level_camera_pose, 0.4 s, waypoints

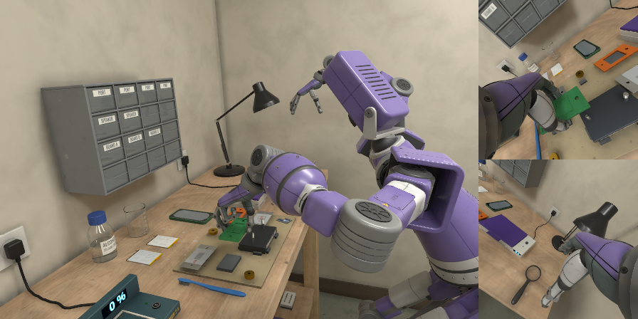R 280 184 1387, 0 100 0, -96 0 29, 96, tips 15 -12 123, 21 106 124, 4 106 125, -13 107 122. L -37 400 774, 0 100 0, 93 0 -38, 51, tips 15 -15 125, 24 -81 126, 6 -81 125, -10 -43 56. Base. Camera 497, -2 26 96, 100 8 0
R570546597500600500404500529096t500500500i500500500m500500500r500500500 L491600444500600500593500462051t500500500i500500500m500500500r500500500 B500500500

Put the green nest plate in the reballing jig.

L504601459500600500593500462037t501478496i498510499m500511498r500501501
